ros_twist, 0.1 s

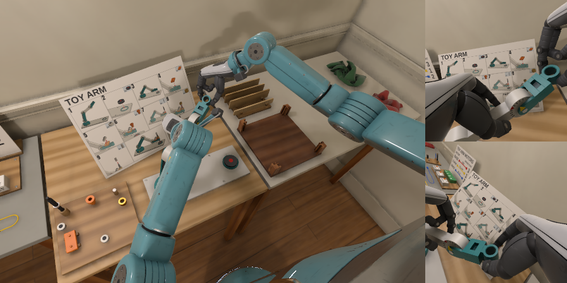R 641 -31 266, -12 22 -97, 87 49 0, 13, tips 15 26 125, 15 65 126, 6 43 74. L 588 66 219, 25 -44 -86, -87 -49 0, 17, tips 16 -23 124, 15 -68 125, 6 -43 74. Base. Camera 181 235 771, 49 -33 -81, -47 -88 7

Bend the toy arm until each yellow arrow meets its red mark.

right_twist: {linear: {x: 0.000, y: 0.000, z: 0.000}, angular: {x: 0.00, y: 0.00, z: 0.00}}
right_gripper: {position: 0.000}
right_thumb: {thumb_x: 0.018, thumb_y: 0.124, thumb_z: -0.029}
right_index: {index_x: 0.019, index_y: -0.078, index_z: -0.037}
right_middle: {middle_x: 0.006, middle_y: 0.000, middle_z: -0.017}
left_twist: {linear: {x: 0.000, y: 0.000, z: 0.000}, angular: {x: 0.00, y: 0.00, z: 0.00}}
left_gripper: {position: 0.010}
left_thumb: {thumb_x: 0.000, thumb_y: -0.011, thumb_z: 0.000}
left_index: {index_x: 0.000, index_y: 0.017, index_z: 0.000}
left_middle: {middle_x: 0.000, middle_y: 0.000, middle_z: 0.000}
cmd_vel: {linear: {x: 0.000, y: 0.000}, angular: {z: 0.00}}
